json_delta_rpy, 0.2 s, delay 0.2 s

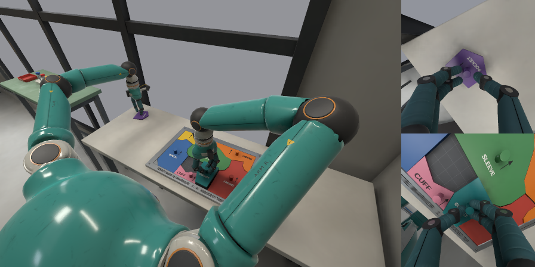R 385 -78 48, 3 -4 -100, 85 -52 5, 5, tips 0 -12 146, 12 11 147, -12 9 146. L 566 445 38, 1 3 -100, -43 -90 -3, 20, tips 0 18 146, 12 -20 147, -12 -17 147. Base. Camera 12 -284 597, 64 39 -66, 50 -86 -2

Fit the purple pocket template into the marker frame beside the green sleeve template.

{"right": {"position": {"x": -0.1, "y": 0.1, "z": -3.9}, "grip": 0.02}, "left": {"position": {"x": 0.2, "y": 0.2, "z": -1.4}, "rotation": {"roll": 0.0, "pitch": 0.2, "yaw": -0.2}, "grip": 0.04, "thumb": {"thumb_x": 0.0, "thumb_y": -3.9, "thumb_z": -0.3}, "index": {"index_x": 0.0, "index_y": 4.8, "index_z": 0.3}, "middle": {"middle_x": 0.0, "middle_y": 3.3, "middle_z": -0.3}}}
